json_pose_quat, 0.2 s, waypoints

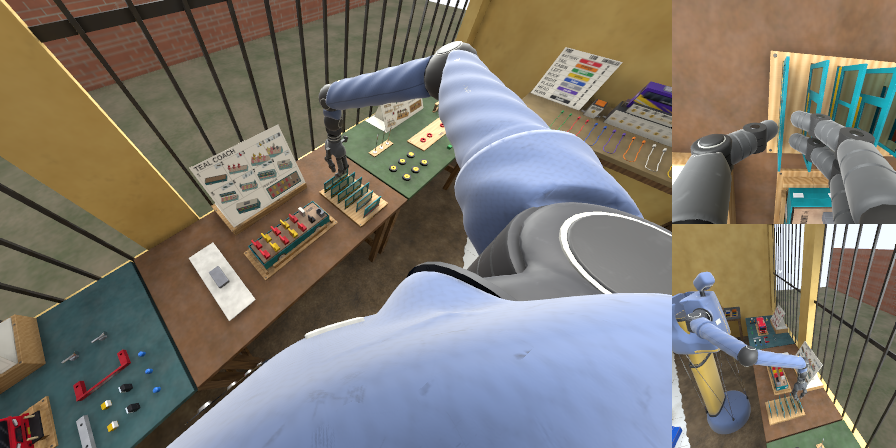R 868 -427 119, -5 -2 -100, -95 -29 6, 14, tips 0 -19 177, 15 18 178, -15 18 178. Base. Head -27 57. Camera 121 -41 917, 49 -25 -84, -46 -89 0
{"arm": {"position": [0.868, -0.427, 0.119], "rotation": [0.024, 0.804, -0.594, -0.016], "gripper": 0.014, "thumb": [0.000, -0.019, 0.177], "index": [0.015, 0.018, 0.178], "middle": [-0.015, 0.018, 0.178]}, "base": [0.000, 0.000, 0.000], "head": [-0.479, 0.987]}

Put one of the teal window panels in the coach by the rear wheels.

{"arm": {"position": [0.868, -0.428, 0.105], "rotation": [0.024, 0.802, -0.597, -0.017], "gripper": 0.005, "thumb": [0.000, -0.015, 0.177], "index": [0.015, 0.013, 0.178], "middle": [-0.015, 0.013, 0.178]}}
